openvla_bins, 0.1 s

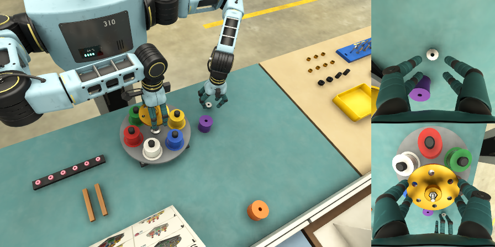R -105 -39 740, -8 53 84, -38 -80 47, 89, tips 19 -53 132, 19 52 132, -19 52 132, -19 -51 133. L 107 -90 925, -7 53 84, 99 -6 12, 41, tips 19 29 131, 19 -29 131, -19 -29 131, -19 29 131. Base. Camera 783, 7 -53 -84

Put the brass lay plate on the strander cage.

127 129 129 128 128 128 169 128 118 128 127 143 130 127 142 130 127 114 130 127 130 130 128 128 128 94 128 128 128 128 128 128 128 128 128 128 128 128 128 128 128
